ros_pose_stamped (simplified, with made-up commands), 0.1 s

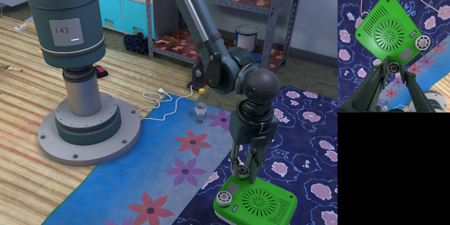R 863 521 195, -7 -1 -100, 0 -100 1, 39. Camera 1523 187 951, -78 13 -61, 18 98 -2
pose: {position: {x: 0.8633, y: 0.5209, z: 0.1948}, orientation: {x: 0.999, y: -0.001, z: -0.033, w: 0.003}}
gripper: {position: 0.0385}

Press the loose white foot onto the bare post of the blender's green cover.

pose: {position: {x: 0.8630, y: 0.5214, z: 0.1936}, orientation: {x: 1.000, y: 0.000, z: -0.014, w: 0.001}}
gripper: {position: 0.0003}
